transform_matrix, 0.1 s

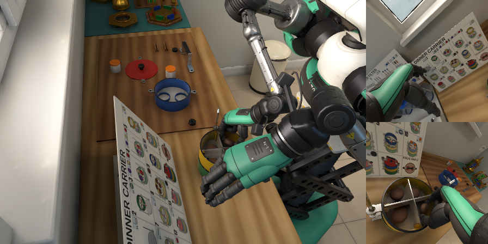R 402 65 88, 5 6 -100, 71 -71 0, 17, tips 15 25 124, 15 69 125, 6 45 65, -11 42 57, -22 41 52. L 505 334 315, 0 0 -100, -100 0 0, 96, tips 15 12 123, 21 -106 124, 4 -106 125, -13 -107 122, -28 -104 102. Base. Camera 669 597 802, -14 -66 -74, -98 18 2
right matrix: 0.707 0.705 0.054 0.402 0.703 -0.709 0.060 0.065 0.081 -0.004 -0.997 0.088; gripper: 0.017; thumb: 0.015 0.025 0.124; index: 0.015 0.069 0.125; middle: 0.006 0.045 0.065; ring: -0.011 0.042 0.057; little: -0.022 0.041 0.052
left matrix: 0.000 -1.000 -0.001 0.505 -1.000 0.000 0.000 0.334 0.000 0.001 -1.000 0.315; gripper: 0.096; thumb: 0.015 0.012 0.123; index: 0.021 -0.106 0.124; middle: 0.004 -0.106 0.125; ring: -0.013 -0.107 0.122; little: -0.028 -0.104 0.102
base: 0.000 0.000 0.000

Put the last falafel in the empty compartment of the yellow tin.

right matrix: 0.702 0.710 0.058 0.401 0.707 -0.704 0.063 0.065 0.086 -0.003 -0.996 0.087; gripper: 0.016; middle: 0.007 0.045 0.064; ring: -0.011 0.043 0.057; little: -0.021 0.041 0.052
left matrix: 0.000 -1.000 0.000 0.505 -1.000 0.000 0.000 0.334 0.000 0.000 -1.000 0.315
